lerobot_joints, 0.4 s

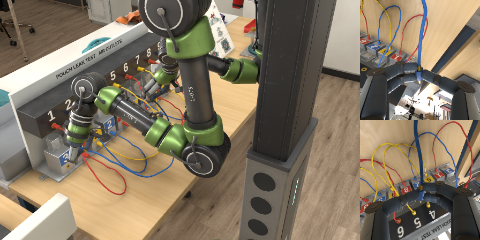R joints -41 -15 130 -31 -113 -45, 377 -47 241, 45 29 -85, 7 93 36, 5, tips 0 -10 126, 12 12 130, -12 12 131. L joints 9 -17 133 -26 -103 -86, 391 283 240, 34 -19 -92, -23 93 -28, 5, tips 0 10 126, 12 -12 130, -12 -12 131. Torso joints 827. Base. Camera -337 856 971, 45 -68 -58, -84 -53 -2
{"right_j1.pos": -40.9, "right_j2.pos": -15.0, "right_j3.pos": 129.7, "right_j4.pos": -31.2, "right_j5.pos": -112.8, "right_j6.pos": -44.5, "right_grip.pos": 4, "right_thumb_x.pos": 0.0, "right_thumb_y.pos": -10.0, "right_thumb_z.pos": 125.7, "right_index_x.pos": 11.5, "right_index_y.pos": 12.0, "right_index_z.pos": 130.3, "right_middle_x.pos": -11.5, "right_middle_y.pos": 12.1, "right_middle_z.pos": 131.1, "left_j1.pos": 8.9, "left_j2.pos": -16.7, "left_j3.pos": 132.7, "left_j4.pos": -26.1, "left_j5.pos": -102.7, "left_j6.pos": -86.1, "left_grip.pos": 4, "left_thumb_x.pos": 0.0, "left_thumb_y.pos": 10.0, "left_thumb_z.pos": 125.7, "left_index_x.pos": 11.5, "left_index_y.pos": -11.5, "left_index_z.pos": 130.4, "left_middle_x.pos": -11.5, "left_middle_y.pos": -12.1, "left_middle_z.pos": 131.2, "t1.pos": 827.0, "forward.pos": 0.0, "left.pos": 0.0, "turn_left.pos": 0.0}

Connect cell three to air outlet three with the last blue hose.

{"right_j1.pos": -38.9, "right_j2.pos": 4.4, "right_j3.pos": 112.6, "right_j4.pos": -30.3, "right_j5.pos": -112.2, "right_j6.pos": -62.3, "right_grip.pos": 0, "right_thumb_x.pos": 0.0, "right_thumb_y.pos": 5.2, "right_thumb_z.pos": 115.5, "right_index_x.pos": 11.5, "right_index_y.pos": -3.4, "right_index_z.pos": 121.2, "right_middle_x.pos": -11.5, "right_middle_y.pos": -4.3, "right_middle_z.pos": 121.0, "left_j1.pos": 10.1, "left_j2.pos": -6.2, "left_j3.pos": 120.7, "left_j4.pos": -18.6, "left_j5.pos": -93.3, "left_j6.pos": -100.2, "left_grip.pos": 0, "left_thumb_x.pos": 0.0, "left_thumb_y.pos": -5.5, "left_thumb_z.pos": 115.2, "left_index_x.pos": 11.5, "left_index_y.pos": 4.0, "left_index_z.pos": 120.9, "left_middle_x.pos": -11.5, "left_middle_y.pos": 3.9, "left_middle_z.pos": 120.9, "t1.pos": 827.0, "forward.pos": 0.0, "left.pos": 0.0, "turn_left.pos": 0.0}
